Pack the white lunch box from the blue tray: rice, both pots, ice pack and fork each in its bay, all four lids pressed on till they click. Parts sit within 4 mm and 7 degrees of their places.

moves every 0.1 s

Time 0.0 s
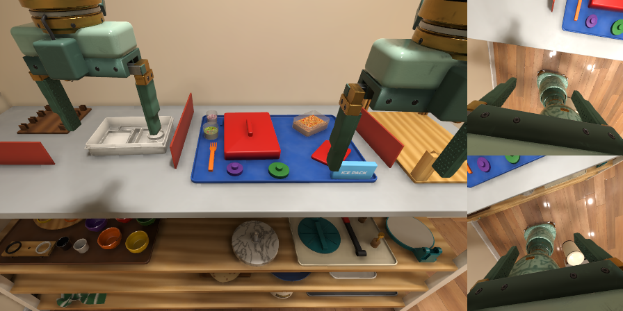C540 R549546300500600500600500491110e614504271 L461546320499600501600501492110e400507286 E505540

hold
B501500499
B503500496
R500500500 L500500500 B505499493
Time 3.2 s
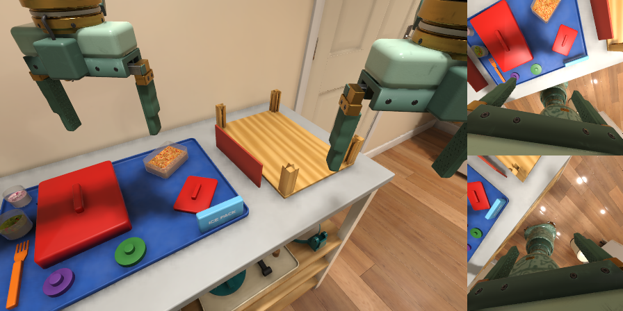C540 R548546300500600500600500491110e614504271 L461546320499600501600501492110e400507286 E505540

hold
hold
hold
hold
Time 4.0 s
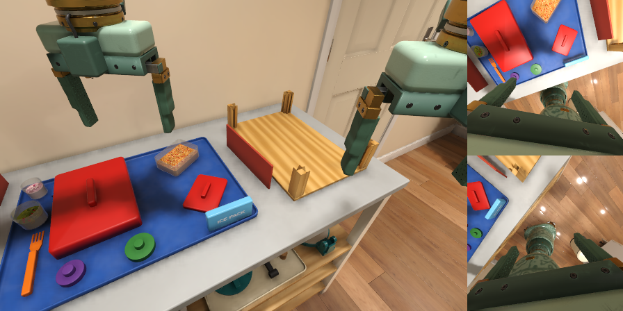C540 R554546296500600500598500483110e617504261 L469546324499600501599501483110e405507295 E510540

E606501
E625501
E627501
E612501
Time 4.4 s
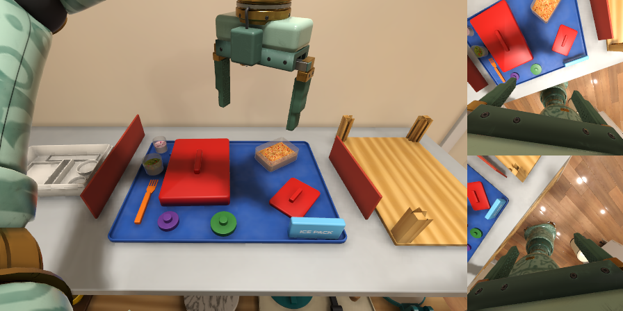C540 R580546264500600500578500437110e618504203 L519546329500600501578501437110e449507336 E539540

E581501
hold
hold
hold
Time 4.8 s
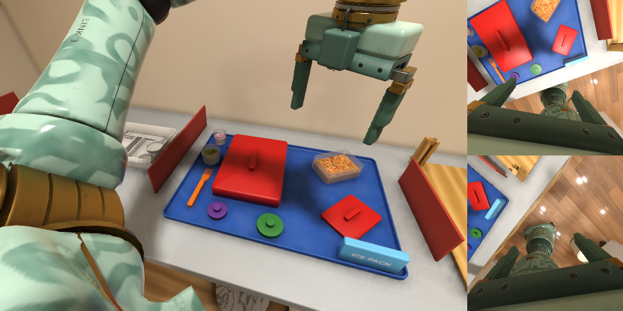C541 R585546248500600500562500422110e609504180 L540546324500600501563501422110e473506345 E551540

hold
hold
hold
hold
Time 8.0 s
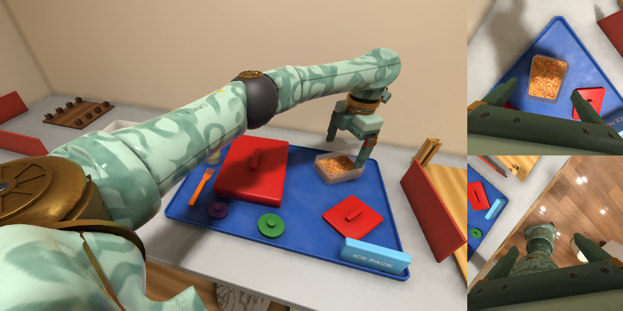C541 R586546247500600500562500422110e609504179 L577599371500600500528500404107e512545340 E552540

hold
L500508498
L500517497
L500521497
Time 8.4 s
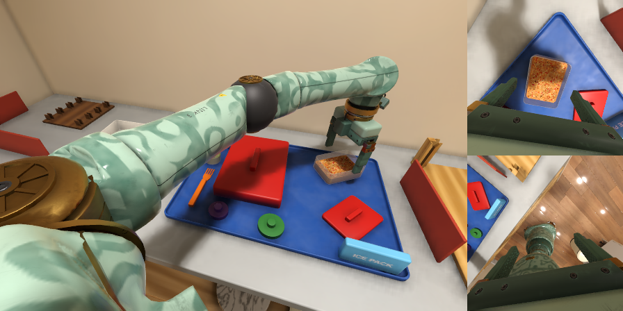C541 R586546247500600500562500422110e609504179 L577603370500600500528500404107e512547340 E552540

L500518499
L499515499
L500510499
L500505500
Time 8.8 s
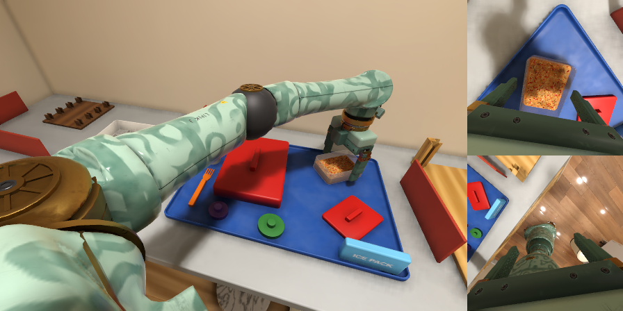C541 R586546247500600500562500422110e609504179 L577609370500600500528500404107e512550339 E552540

hold
hold
L499499499501500500460
L499499500501500500460
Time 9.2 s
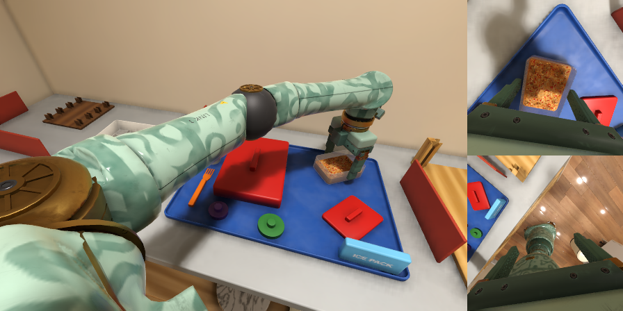C541 R586546247500600500562500422110e609504179 L577609370500600500528501404080e512551339 E552540

L499499500500500499460
L500500500500500499490
L500500499500500500490
L500500499500500500490
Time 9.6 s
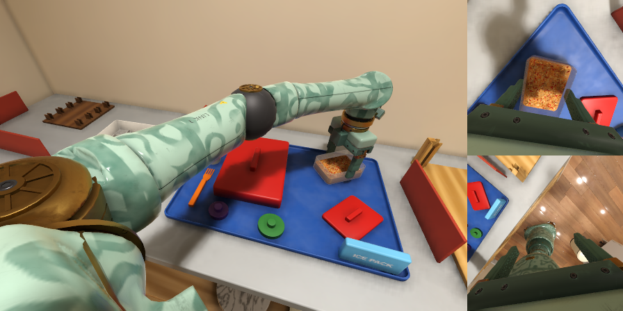C541 R586546247500600500562500422110e609504179 L577609370500600500528500404079e512551339 E552540

L500497500
L500486500
L499471500
L499460499
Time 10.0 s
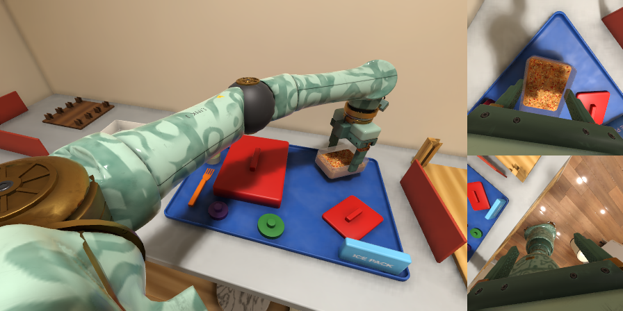C541 R586545247500600500562500422110e609504179 L577602370500600501528500404079e511548340 E552540

L499456500
L497455500
L491457501500499500500
L478469503500496500500
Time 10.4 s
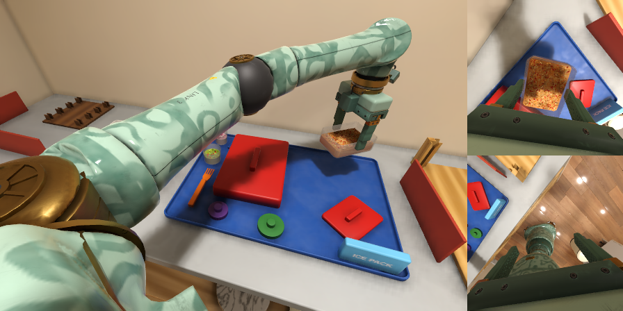C541 R586546247500600500562500422110e609504179 L575584370501600501529501404079e509539341 E552540

L465483506499493501500
L454494508499491501500
L448499509499491501500
L445500508499491500500
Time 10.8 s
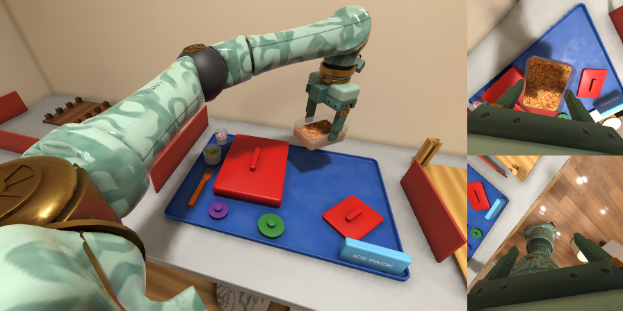C541 R586546247500600500562500422110e609504179 L555582373500600501541501409079e490538351 E552540

L446500508499490500500
L446500508499490501500
L445500509499491501500
L445500509499491501500
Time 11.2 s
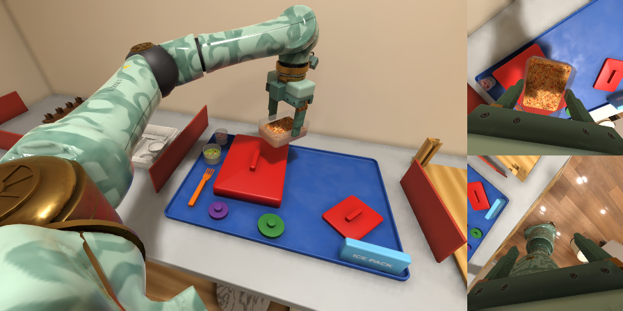C541 R586546247500600500562500422110e609504179 L533582377501600501553500415079e467538355 E552540

L446500509500490501500
L446500509500490500500
L446500509499490500500
L446500509499490501500
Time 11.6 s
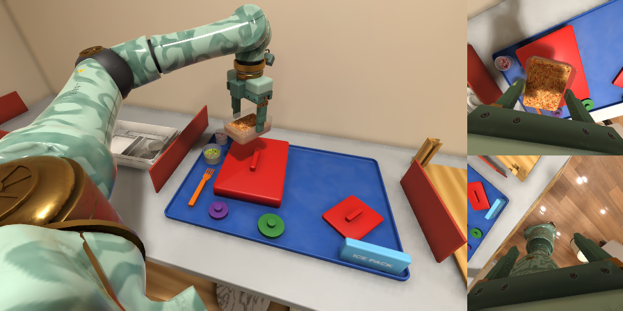C541 R586546247500600500562500422110e609504179 L510582381501600500565500424079e447539352 E552540

L446500508500491501500
L446500508500491500500
L446500509500490500500
L446500509500490501500
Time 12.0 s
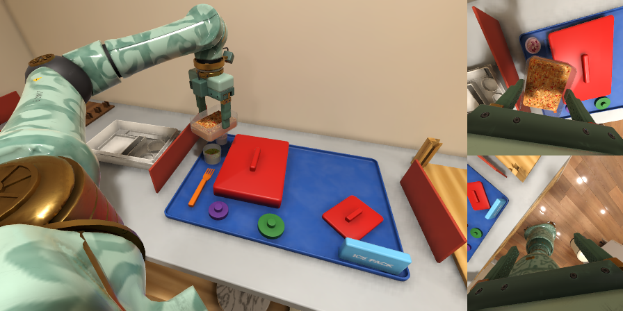C541 R586545247500600500562500422110e609504179 L487582384500600501575500433079e430541346 E552540

L446500509500491501500
L446500509500491500500
L446500509500490500500
L447500509500490500500
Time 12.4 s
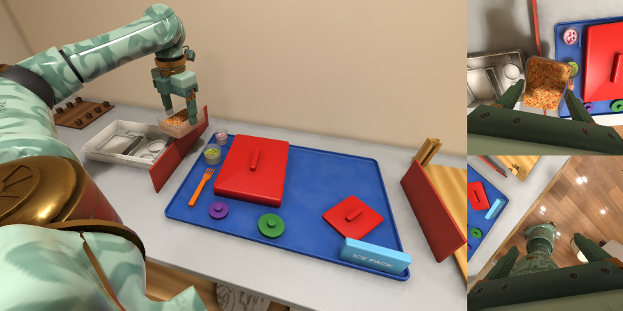C541 R586545247500600500562500422110e609504179 L465583388500600501583500444079e417542338 E552540

L447500509500491501500e479506484
L447499509500491501500
L448499509500490500500
L447499509500490500500
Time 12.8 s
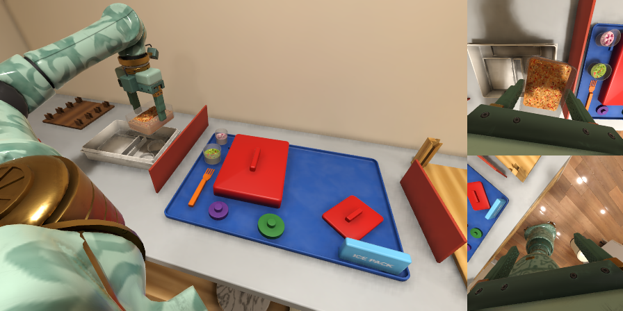C541 R586545247500600500562500422110e609504179 L442583392501600500590499457079e409544330 E552540

L447499509501491501500
L447500509501491501500e492505491
L448500509500490500500
L453500508500490500500
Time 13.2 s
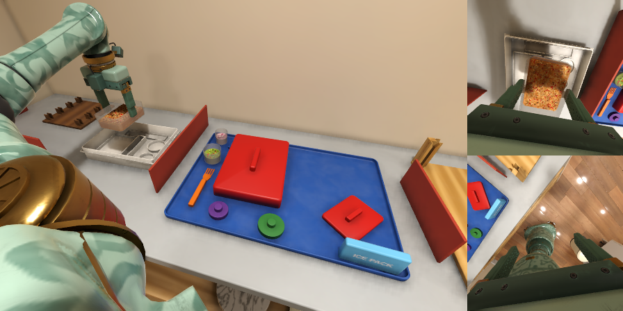C541 R585545247500600500562500422110e609503179 L420583395501600500595499470079e406545327 E552540

L459502507501490501500
L468511506501493501500
L476521504
L487523503e499509499
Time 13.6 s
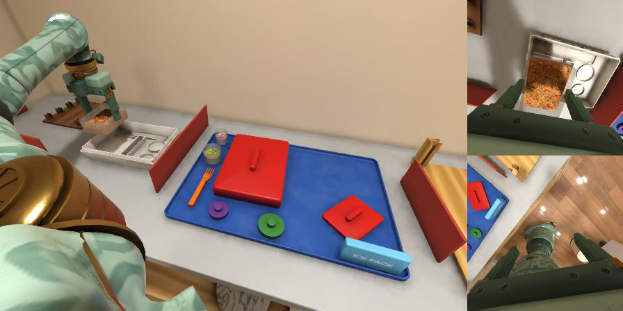C541 R586545247500600500562500422110e609503179 L407589397500600500597500478079e405546326 E552540

L495520501
L500511500
hold
L501499500
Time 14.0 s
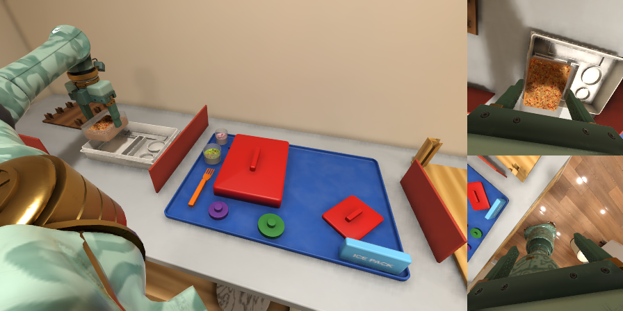C541 R586545247500600500562500422110e609503179 L406594397500600500597500477079e405548325 E552540

hold
L501500499
L501506497500501500500
L501514495500502500500
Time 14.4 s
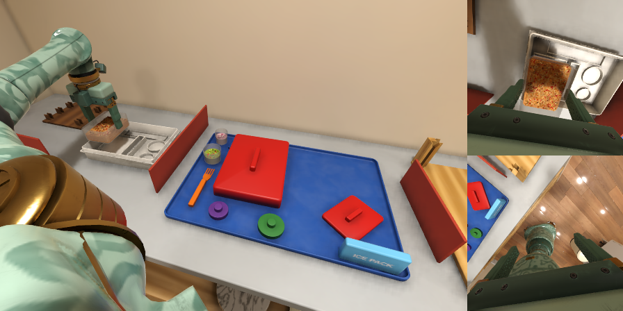C541 R586545247500600500562500422110e609503179 L407596397500600500597500476079e404548325 E552540

L501519496
L500520498
L500518499
L500516499
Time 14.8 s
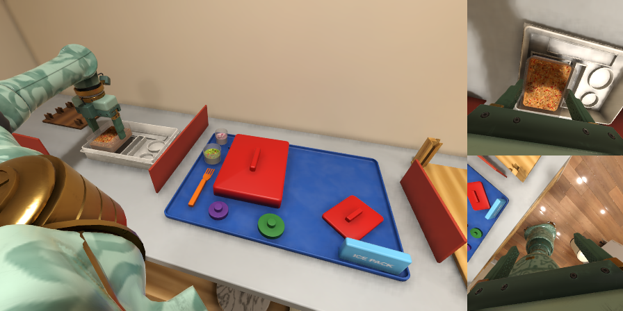C541 R585545247500600500562500422110e609503179 L407605396500600500597500476079e404550324 E552540

L500512499
L500508500
L500506500
L500506500e501504499
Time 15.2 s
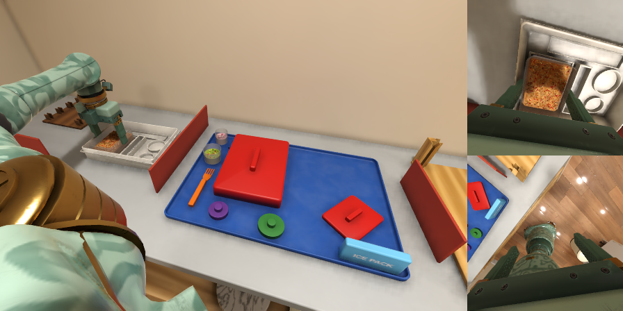C541 R586545247500600500562500422110e609503179 L407609396500600500597500475079e404550324 E552540

Le501505500
hold
hold
hold
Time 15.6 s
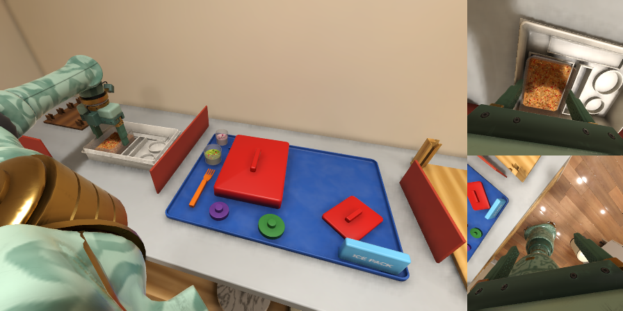C541 R586546247500600500562500422110e609504180 L407610396500600500597500476079e404552324 E552540

hold
hold
L500500499500500500510
L500499499500500500505
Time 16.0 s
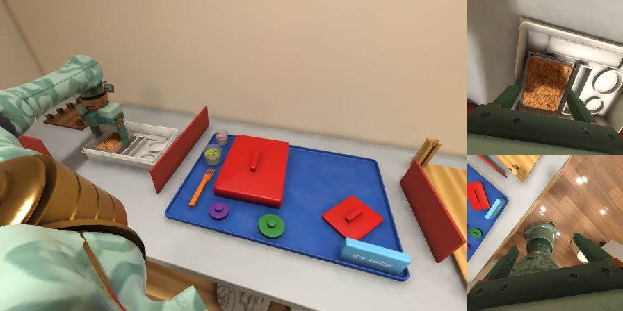C541 R586546247500600500562500422110e609504180 L408610396499600500597501476089e404552324 E552540

L501499499
L501499499
L501499499500500500504
hold
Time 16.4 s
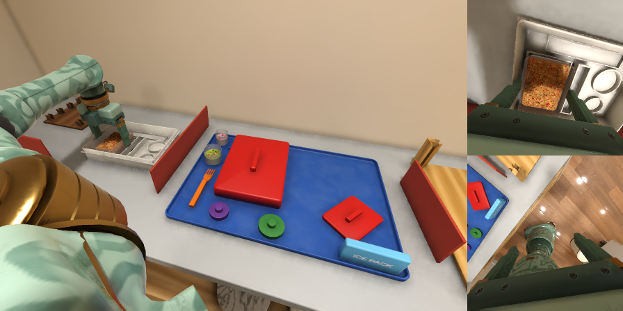C541 R586546247500600500562500422110e609504180 L408610396499600500597501476089e404552324 E552540

hold
L500497500
L500485500
L501472500
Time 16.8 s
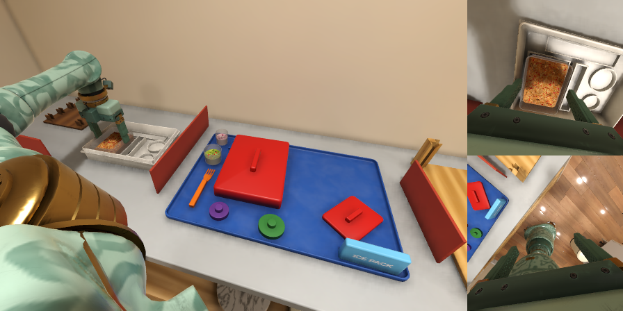C541 R586546247500600500562500422110e609504179 L408605396500600500597500476089e404551324 E552540

L501462499
L504459499
L512466498500497500500
L522477496500493500500
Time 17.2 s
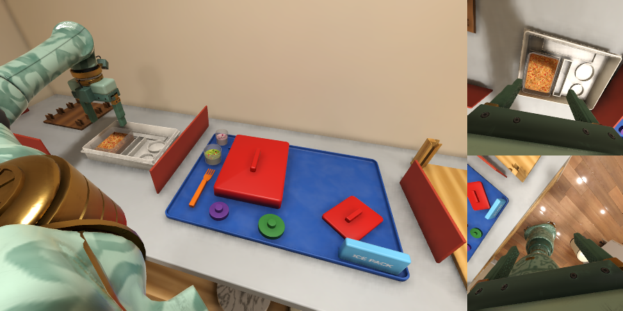C541 R586546247500600500562500422110e609504180 L411590395499600501598501479089e404547324 E552540

L532489494499488500500e502497503
L540497493499484499497
L545500493499482499500
L548500492499481499500
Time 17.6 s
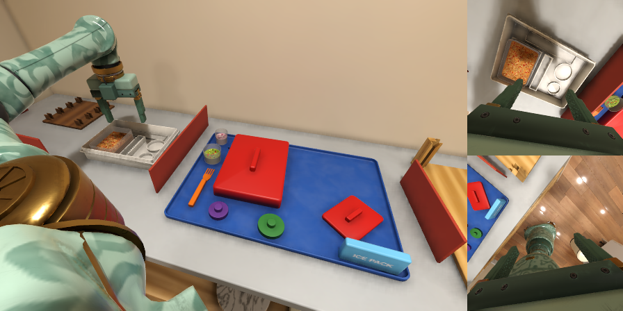C541 R586545247500600500562500422110e609504179 L428588393499600500600501502086e404545325 E552540

L549501491499481500500
L551501491499481500500
L551501492500481499500
L550501492500481499497
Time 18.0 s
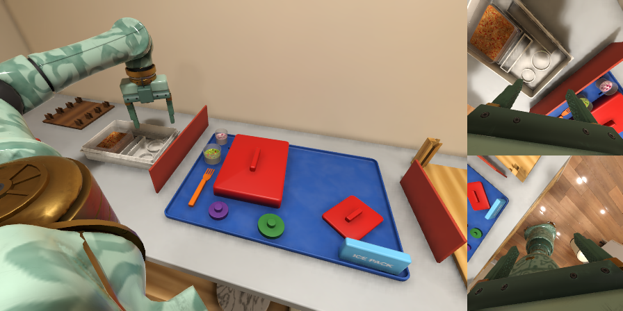C541 R586546247500600500562500422110e609504179 L450589390499600501595501530086e408542330 E552540

L550500491499481499500
L550500491499481499497
L550501492500481500500
L548501492500482500500
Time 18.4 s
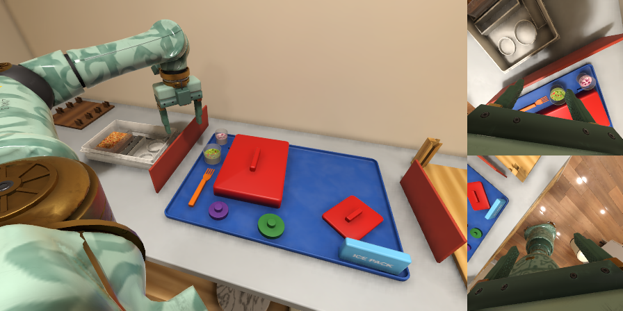C541 R586546247500600500562500422110e609504179 L471589387499600500583501555081e417541338 E552540

L539500493499482500500
L530501495500482499500
L526509496500488499500
L524517496500495500500
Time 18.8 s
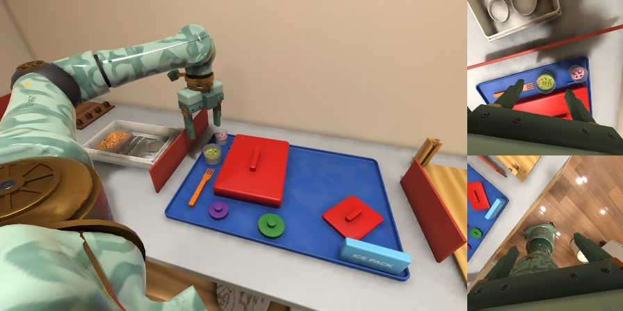C541 R586546247500600500562500422110e609504180 L485592385499600500570501571081e425542343 E552540

L516521497
L506519499
L500512499
hold
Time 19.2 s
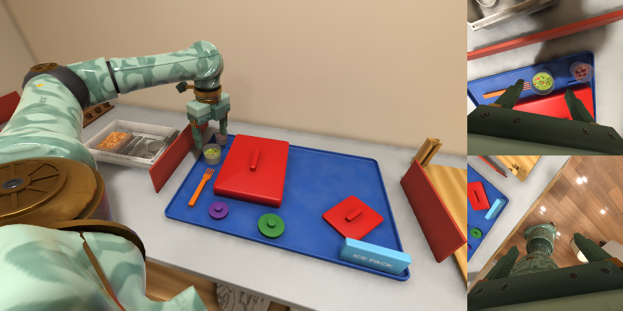C541 R586546247500600500562500422110e609504179 L487599384499600500570501572081e428544345 E552540

hold
hold
L500508497500500499500
L500517494
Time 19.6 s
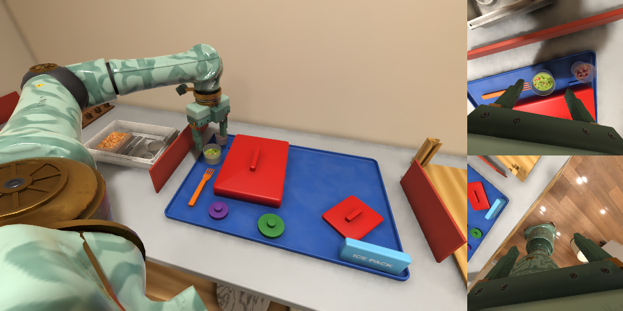C541 R586546247500600500562500422110e609504179 L487601383500600500570500572081e427544345 E552540

L499521495
L499520498
L500516499
L500512499
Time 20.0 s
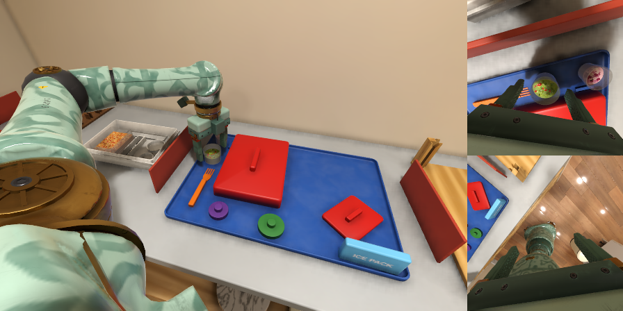C541 R586546247500600500562500422110e609504179 L487609382500600500570500572081e427545344 E552540

L500506500
hold
hold
hold
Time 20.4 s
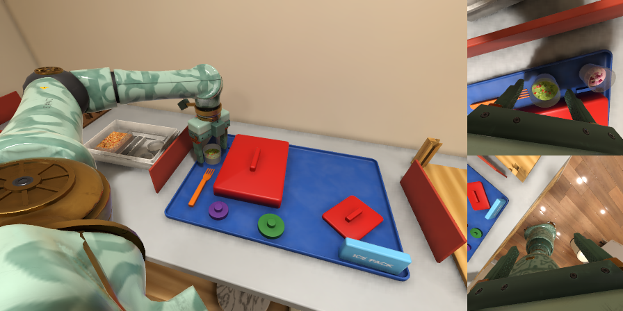C541 R586546247500600500562500422110e609504179 L487610382500600500570500572081e427545345 E552540

L499499500500500500460
L500499500500500500460
L500499499500500500460
L500499499500500500490
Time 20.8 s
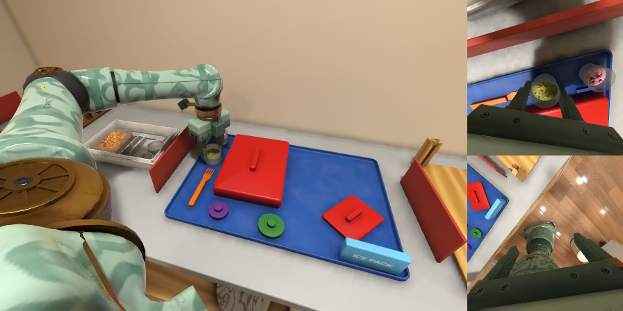C541 R586546247500600500562500422110e609504179 L487610382500600500570500572052e427545345 E552540

L499499500500500500490
L500499500500500500490
L500492500
L500479499
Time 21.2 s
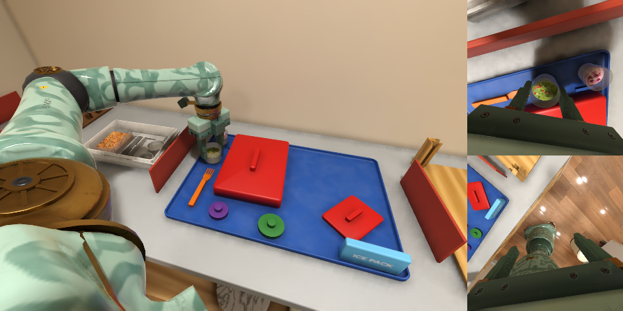C541 R586546247500600500562500422110e609504179 L487608382500600500570500572052e427545344 E552540

L499467499
L500460499
L499457500
L496457501
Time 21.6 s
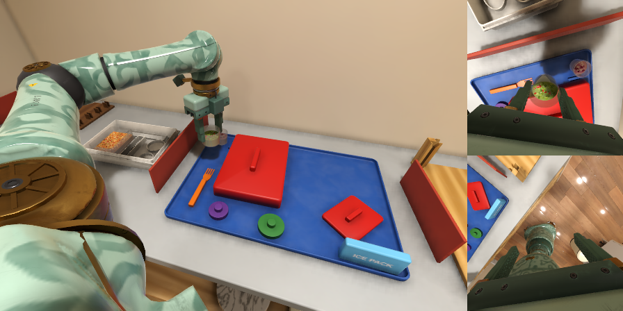C541 R586546247500600500562500422110e609504179 L487591383500600500570500572052e426543344 E552540

L491464502500503500500
L486477504500509500500
L481490506500514500500
L477497507500517500500
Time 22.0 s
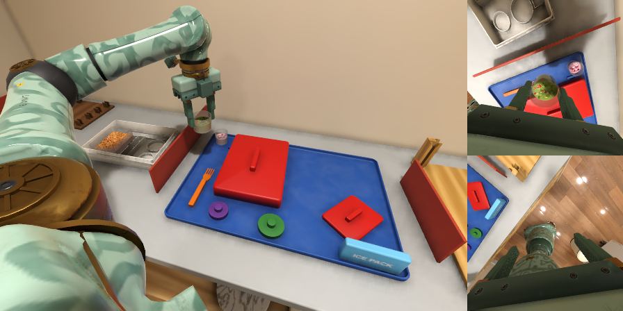C541 R586546247500600500562500422110e609504179 L480583385500600500580500560052e424542343 E552540

L474499508500518500500
L472500509500517500500
L472501509501518500500
L472501509501518500500
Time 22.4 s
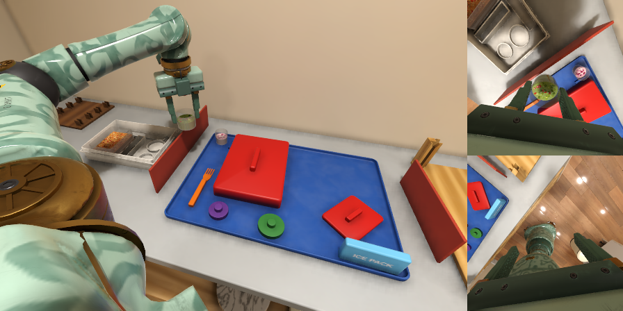C541 R586546247500600500562500422110e609504179 L469583388500600500593500537052e419541339 E552540

L471500509501518500500
L471500508500518501500
L472500508500518501500
L472500509501518500500
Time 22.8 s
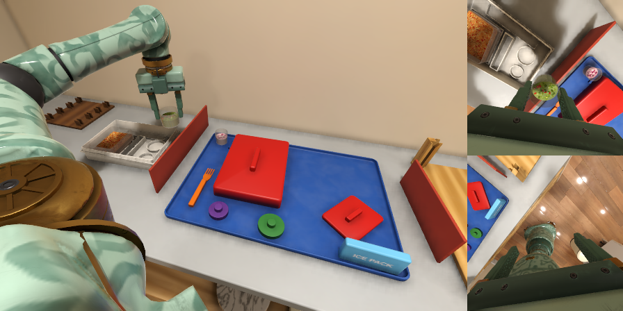C541 R586546247500600500562500422110e609504179 L457583392500600500599500511052e414540336 E552540

L473500509501518500500
L474500508501518500500e494504496
L479501506500517500500
L485501505500517500500
